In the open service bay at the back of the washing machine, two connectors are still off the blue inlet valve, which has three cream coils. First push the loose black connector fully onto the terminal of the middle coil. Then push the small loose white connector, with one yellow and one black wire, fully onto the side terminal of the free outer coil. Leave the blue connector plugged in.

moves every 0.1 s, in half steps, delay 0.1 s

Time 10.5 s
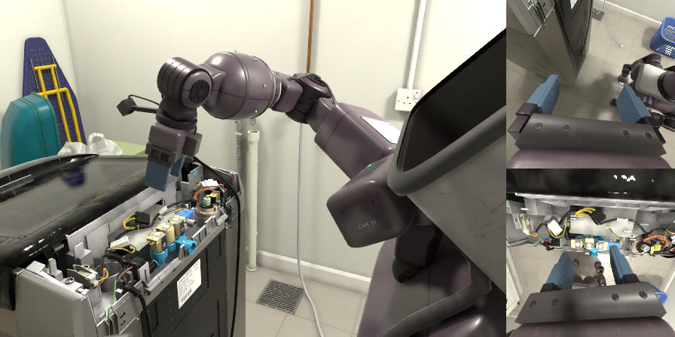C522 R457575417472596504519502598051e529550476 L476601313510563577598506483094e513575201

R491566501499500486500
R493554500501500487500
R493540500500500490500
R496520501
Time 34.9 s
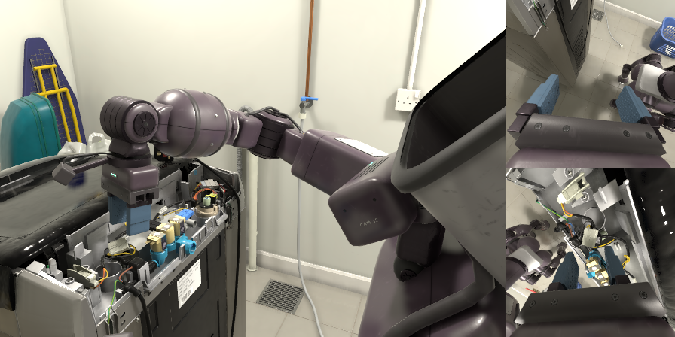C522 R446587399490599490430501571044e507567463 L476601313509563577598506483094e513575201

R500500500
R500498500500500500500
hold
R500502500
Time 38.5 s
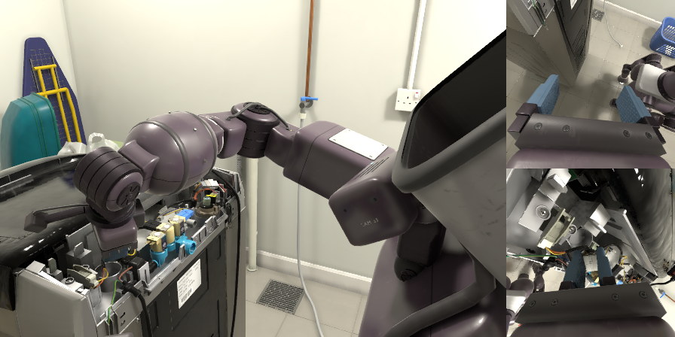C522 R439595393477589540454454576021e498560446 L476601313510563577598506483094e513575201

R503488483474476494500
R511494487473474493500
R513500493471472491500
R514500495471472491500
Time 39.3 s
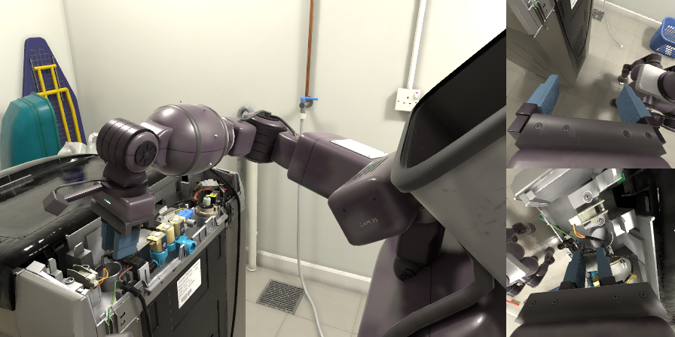C522 R443593390480598495423488563021e503568458 L476601313510563577598506483094e513575201

R518504494476472490500
R516512496483476493500
R515518497489482495500
R512518506494488499500
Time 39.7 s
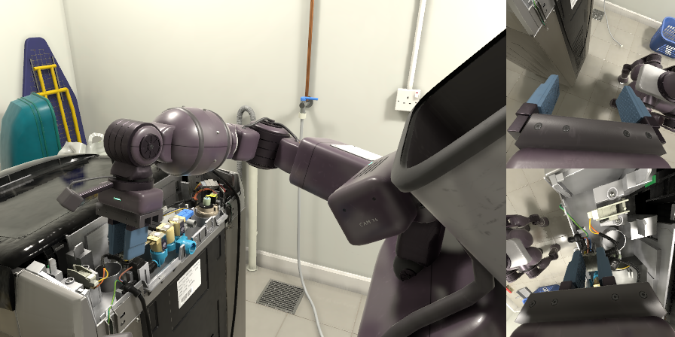C522 R447595389489597477412501547021e506574463 L476601313510563577598506483094e513575201

R510516517499494498500
R508510524503494498500
R506506523505492497500
R503504518
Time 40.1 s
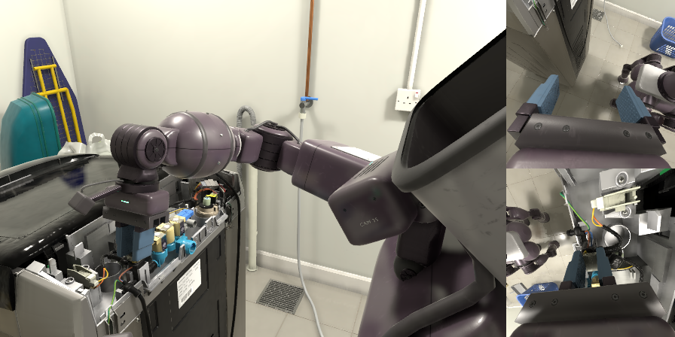C522 R449597392490597477410501543021e508576465 L476601313510563577598506483094e513575201

hold
hold
hold
hold
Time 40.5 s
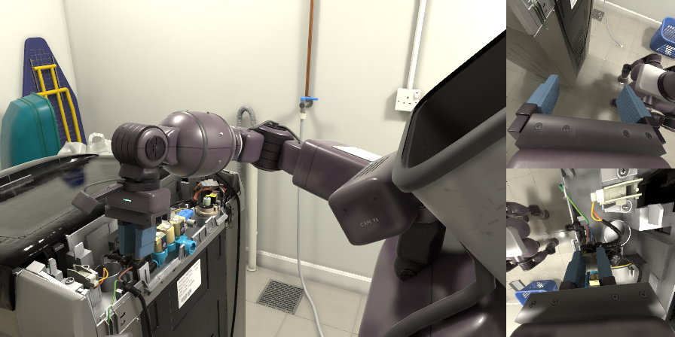C522 R449597394491597477409501541021e508576466 L476601313510563577598506483094e513575201

hold
R501500509
R502498513
R504498512
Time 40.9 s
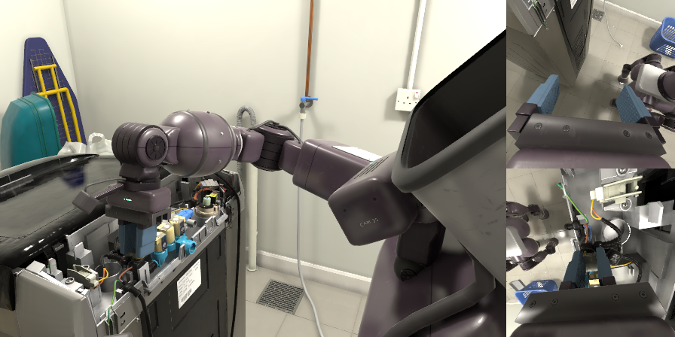C522 R449597395492597478409501541021e509576467 L476601313510563577598506483094e513575201

R503498508
R502500506
R502502506
hold
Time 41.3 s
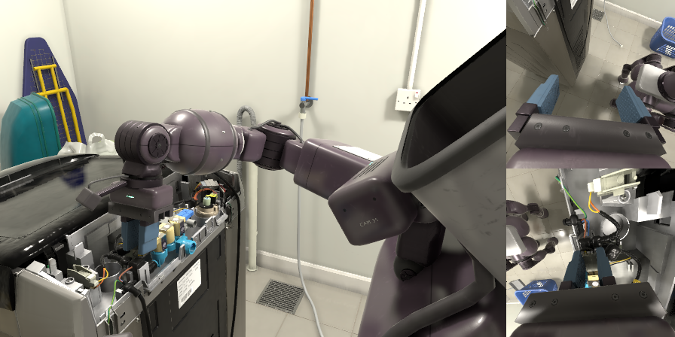C522 R450597396491597478409501541021e510576468 L476601313510563577598506483094e513575201

R502504503
R501506502
R502508503
R502506503
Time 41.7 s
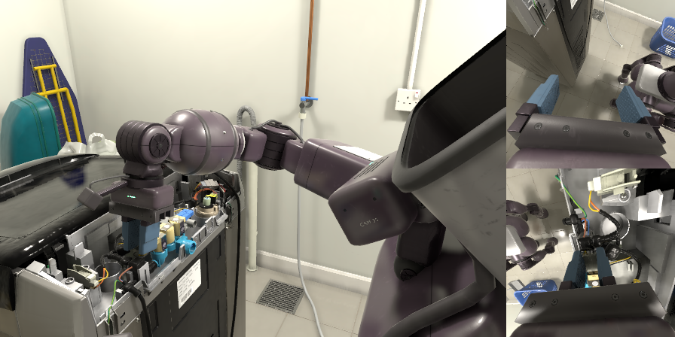C522 R450597396491597478409501541021e510576468 L476601313510563577598506483094e513575201

R502504506502500499500e502496503
Re502496503
hold
hold
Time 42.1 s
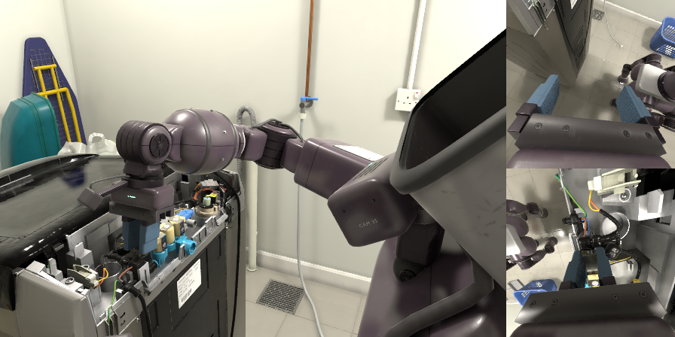C522 R450597397491597478409501541021e510575468 L476601313510563577598506483094e513575201

R503504508
R504504512
R505504514
R505504514
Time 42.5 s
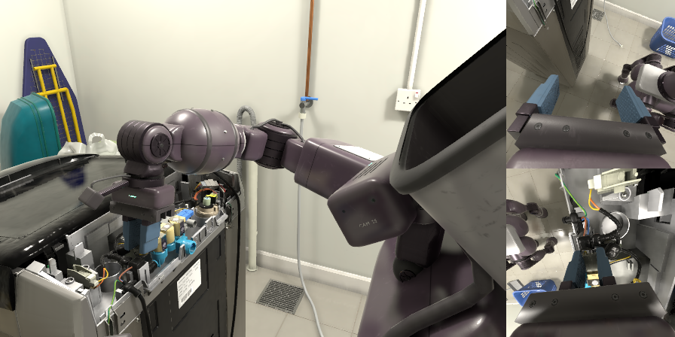C522 R450597397491597478409501541021e511576469 L476601313510563577598506483094e513575201

R506504515
R507504517
R507504517
hold
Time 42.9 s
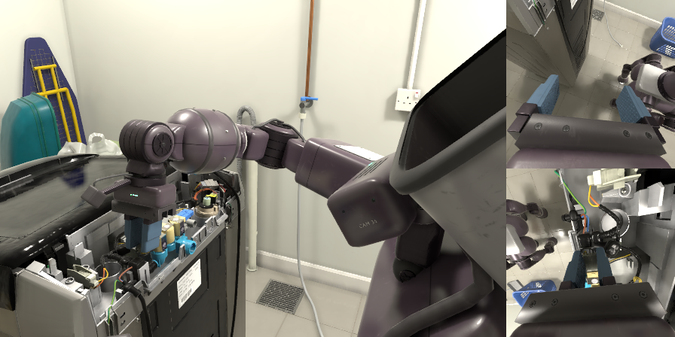C522 R451597398490597477409500541021e512576470 L476601313510563577598506483094e513575201

hold
hold
hold
hold
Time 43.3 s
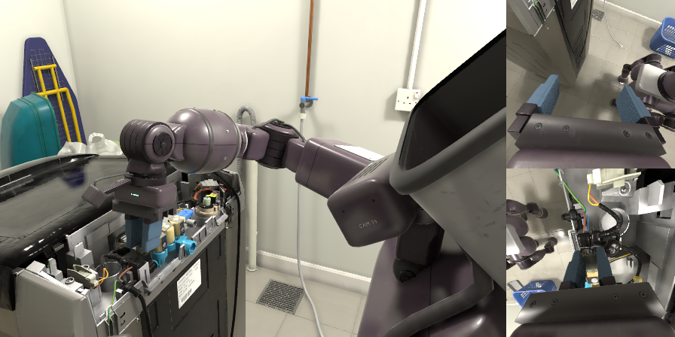C522 R451597398490597477409500541021e512576470 L476601313510563577598506483094e513575201

hold
R503504508
R501504504
R500504500
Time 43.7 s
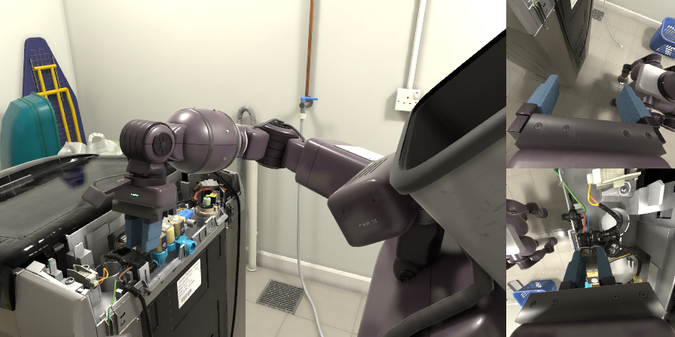C522 R451597398491597478409500541021e512576470 L476601313510563577598506483094e513575201

R499504498
hold
hold
R500500500500500500500
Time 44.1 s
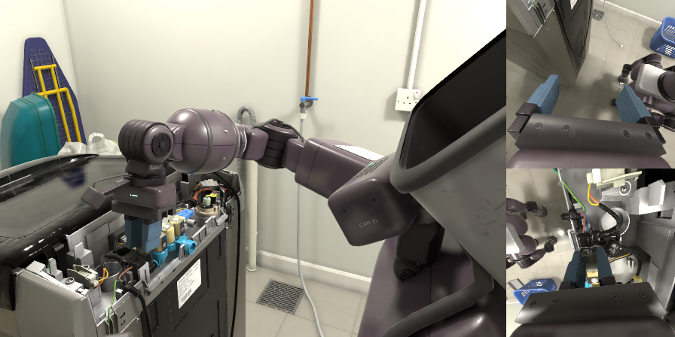C522 R451597398491597479409501541021e511575469 L476601313510563577598506483094e513575201

hold
hold
hold
R500500500500500500510
